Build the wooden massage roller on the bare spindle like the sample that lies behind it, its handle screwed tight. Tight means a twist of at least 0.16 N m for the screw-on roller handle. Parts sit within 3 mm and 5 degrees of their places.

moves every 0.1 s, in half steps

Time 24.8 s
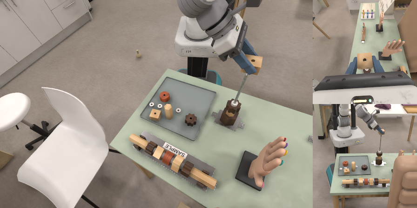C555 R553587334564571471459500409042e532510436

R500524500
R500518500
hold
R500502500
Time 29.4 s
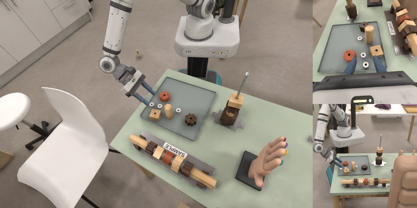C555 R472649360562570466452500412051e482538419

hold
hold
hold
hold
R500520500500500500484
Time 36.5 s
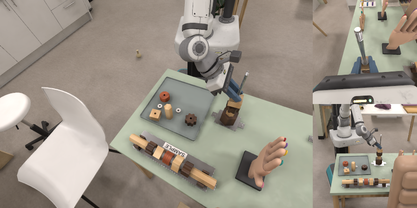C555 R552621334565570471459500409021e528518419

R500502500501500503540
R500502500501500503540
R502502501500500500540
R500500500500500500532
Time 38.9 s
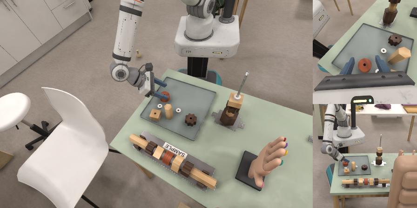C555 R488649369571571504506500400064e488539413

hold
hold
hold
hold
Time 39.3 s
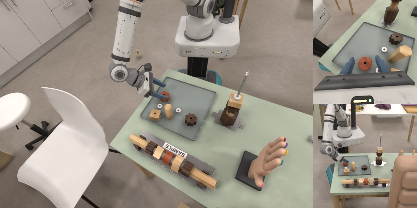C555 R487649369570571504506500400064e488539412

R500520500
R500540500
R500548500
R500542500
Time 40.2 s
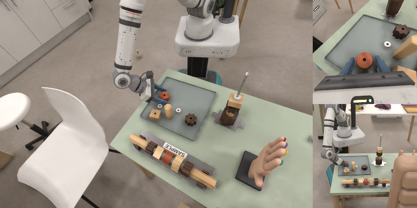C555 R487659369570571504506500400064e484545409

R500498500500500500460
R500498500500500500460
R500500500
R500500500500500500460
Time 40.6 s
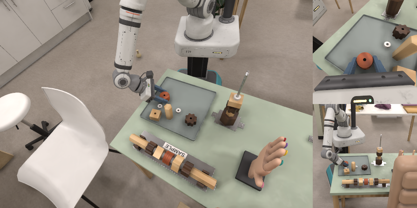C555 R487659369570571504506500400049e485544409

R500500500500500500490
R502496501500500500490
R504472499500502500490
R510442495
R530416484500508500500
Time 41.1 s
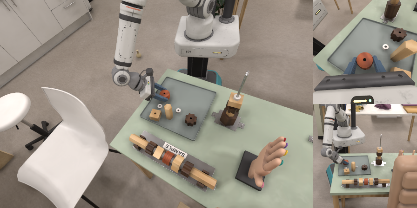C555 R488653369570571504505500400048e487541411

R553404473501514498500
R568398463500518500500
R576396459500520500500
R578396458501522498500
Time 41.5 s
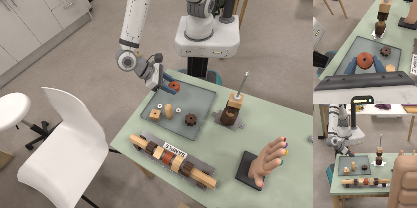C555 R502633362570571495493500400048e501527418

R579398456501522498500
R581398456499522497500
R581398456498522499500
R578398458498522499500
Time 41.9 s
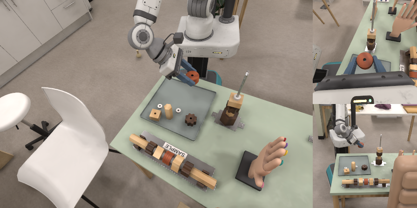C555 R518611352568571484477500403048e515516428

R578398458501520498500
R581404456501520498500
R585412456500518500500
R585434456498514499500
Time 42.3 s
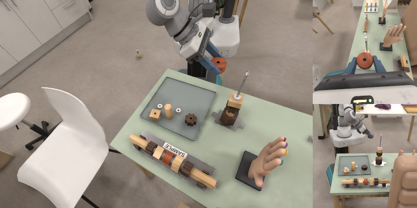C555 R536591343565571474463500407048e527510437

R580460458498510499500
R568482463
R557494472
R535498484
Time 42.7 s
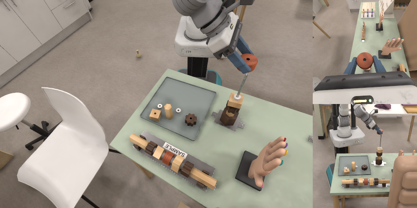C555 R551585335564571471459500409048e531510437

hold
hold
hold
R500512500
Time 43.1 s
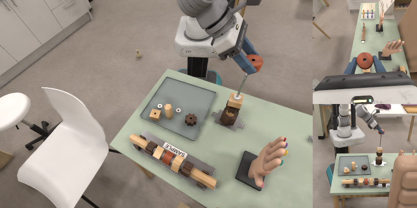C555 R552585334564571471459500409048e532510436

R500522500
R500524500
R498516499
R499508502
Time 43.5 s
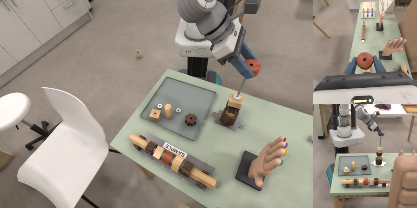C555 R552590334564571471459500409048e531511435

hold
R500500500
hold
R500502500
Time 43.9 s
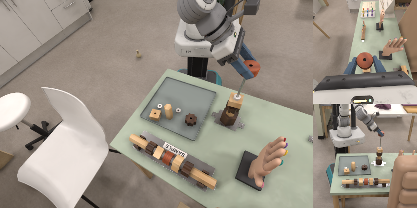C555 R552590334564571471459500409048e531511435

R504506499505500506500
R507510498507502513500
R505514497
R500518500499500502500
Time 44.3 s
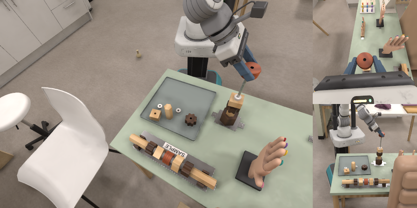C555 R553592334560575473458500409048e532511434

R495530503496500492500
R493544502495500488500
R495562503497500491500
R497576501
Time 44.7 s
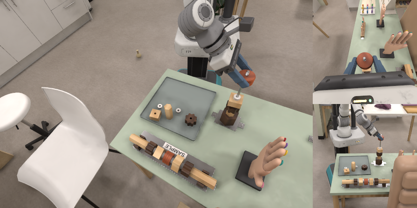C555 R552601334564571471459500409048e530513430

R500582500
R500578500
R500558500
R500534500
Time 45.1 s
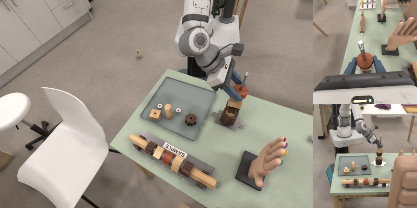C555 R552617334565571471459500409048e529517422

R499516502
hold
hold
R500504500502500501510
hold
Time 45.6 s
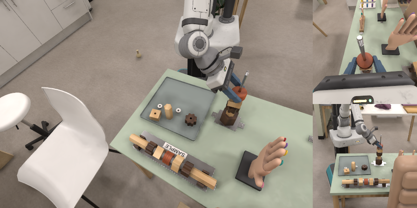C555 R552618334565570470458500409048e528517421

hold
hold
R497498503
R477494512
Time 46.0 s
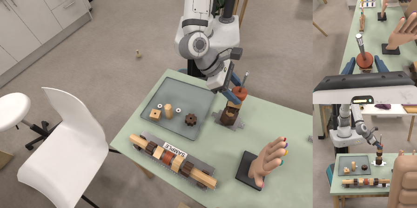C555 R552619335564571471459500409058e528517421

R449492522500502500500
R417496530500514500500
R397504534500526500500
R391516533500540500500
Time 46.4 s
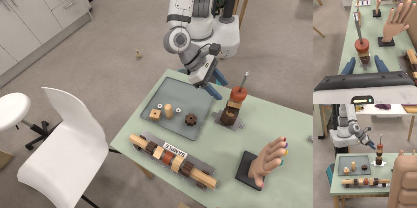C555 R536618340562570465450500413058e523515426

R393524527499552502500
R393528525499556502500
R391528526500558500500
R389528526500558500500
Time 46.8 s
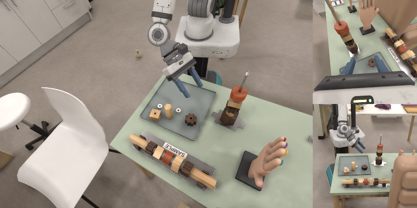C555 R514624346543570444421500439058e518513433

R391530526502558501500
R390536528502556501500
R392550529499554502500
R406572525499544502500
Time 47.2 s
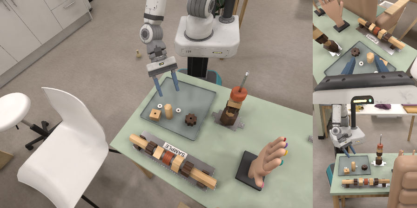C555 R490632352518570431403500476058e512514435

R429586519502530501500
R457582511502516501500
R477562505499508502500
R493534502
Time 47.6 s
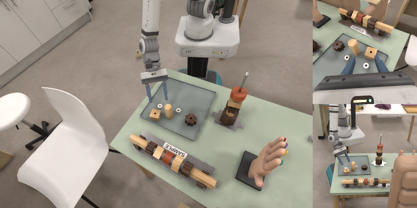C555 R480648355507571430400500490058e501522426

hold
hold
hold
R501516503500500500477
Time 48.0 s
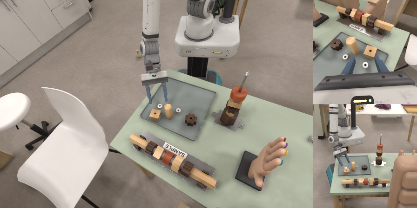C555 R480649355507571429400500491058e500523425

R503530505
R501536504
R501534503
R500532500
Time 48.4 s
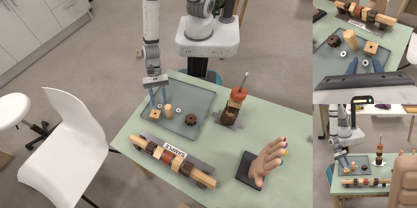C555 R480656356507571429400500490038e497527421

R500530500
R500516500
hold
R500500500
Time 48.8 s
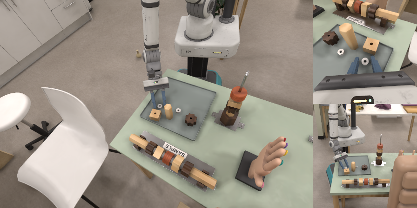C555 R480660356507570429400500490035e494530418

hold
R500500500500500500465
hold
hold
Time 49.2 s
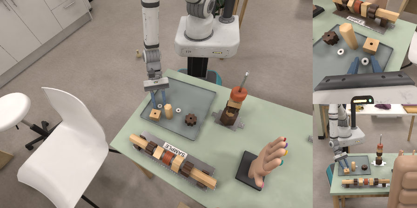C555 R480660356507570429400500490033e494530418

hold
hold
hold
R500494500
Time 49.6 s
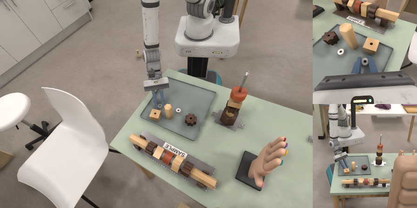C555 R480660356507570429400500490020e494530418

R504470499500498500500
R511442497500494500500
R535418490500482500500
R560404481501470498500
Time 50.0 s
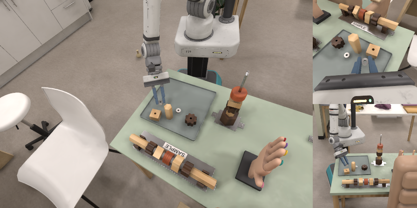C555 R483649355511570430401500485020e501523424

R579398475500460500500
R588398473500456500500
R592398475501452498500
R592398475501452498500
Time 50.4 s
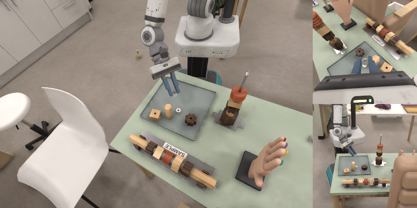C555 R501628350531571437410500456020e515513434

R592398475500452500500
R592396475500452500500
R589396476501452498500
R589398476501454498500
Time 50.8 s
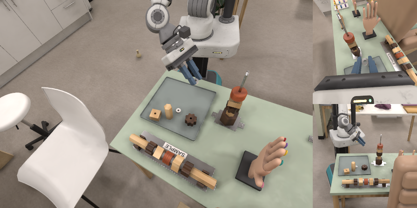C555 R520606344551571451431500428020e524510440

R592404475501456498500
R594412473501460498500
R593436473499468497500
R586460473499480497500
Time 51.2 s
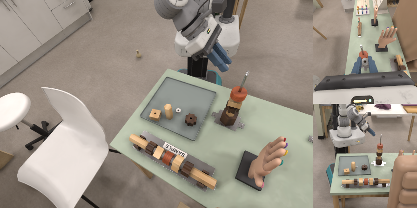C555 R539588339562571468454500411020e529510439

R575482475498490499500
R561492479500496500500
R536498486
hold
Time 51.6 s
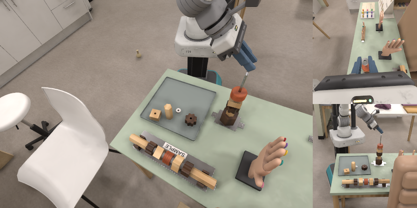C555 R552586334564571471458500409020e532510436

R500500500
hold
R500502500
R500510500
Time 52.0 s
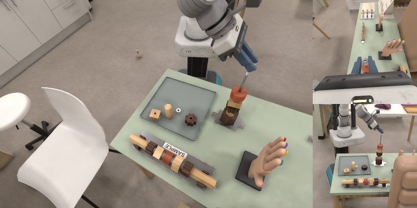C555 R552586334564571471458500409020e532510436

R500520500
R500522500
R500518500
hold
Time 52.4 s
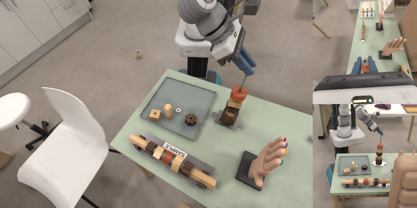C555 R552590334564571471458500409020e531511434

hold
hold
R504506499503500509500
R505512497505500516500
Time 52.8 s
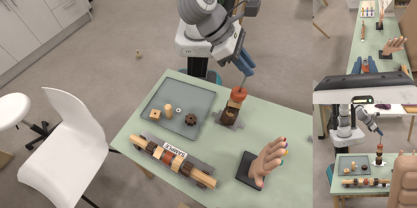C555 R553591334562573471458500409020e532511434

R505516497505500512500
R502518501
R497524501497500495500
R495530503495500488500
